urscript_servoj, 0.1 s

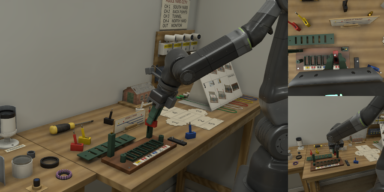R joints -25 14 110 -17 41 48, 466 78 98, 34 -5 -94, -18 -98 -1, 15. Torso joints 376. Base. Camera 104 1080 486, 36 -89 -28, -92 -39 8
servoj([-0.4445, 0.2459, 1.9193, -0.2962, 0.7069, 0.8299])
rq_move(221)
set_torso([0.376])
set_base([0.000, 0.000, 0.0000])

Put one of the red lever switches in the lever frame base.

servoj([-0.4729, 0.2384, 2.0019, -0.3799, 0.6613, 0.9722])
rq_move(255)
